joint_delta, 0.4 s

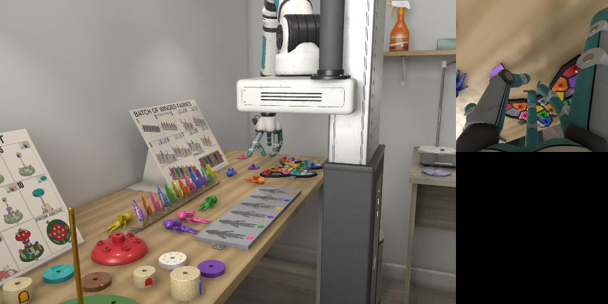R joints 59 48 115 -1 17 122, 290 -379 52, 0 0 -100, -100 0 0, 22, tips 0 -19 146, 113 -37 129, 11 15 147, -11 15 147, -113 -37 129. Torso joints 765. Base. Camera -257 1154 407, 42 -88 -21, -91 -42 -2

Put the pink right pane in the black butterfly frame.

R445572315504610313501t500500500i500500500m500500500r501499500l500500500
